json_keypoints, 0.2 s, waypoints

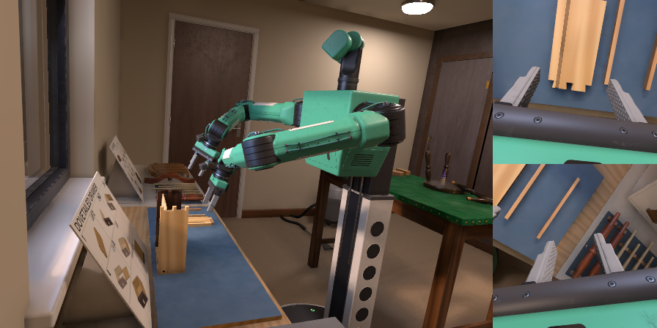R 545 -334 195, 42 -7 -91, 68 -63 37, 50. L 516 -171 87, 34 0 -94, -2 -100 0, 89. Base. Camera 800 1035 506, -33 -92 -19, -94 32 9
{"right": {"points": [494.4, -325.1, 303.8, 520.4, -311.9, 182.2, 568.6, -356.2, 208.1]}, "left": {"points": [474.6, -170.4, 200.0, 514.8, -225.7, 87.2, 517.1, -116.2, 87.5]}, "base": [0.0, 0.0, 0.000]}

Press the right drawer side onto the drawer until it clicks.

{"right": {"points": [494.5, -325.0, 303.8, 520.5, -311.8, 182.2, 568.7, -356.1, 208.1]}, "left": {"points": [480.7, -165.2, 176.0, 521.9, -220.8, 63.7, 523.2, -111.3, 63.4]}}
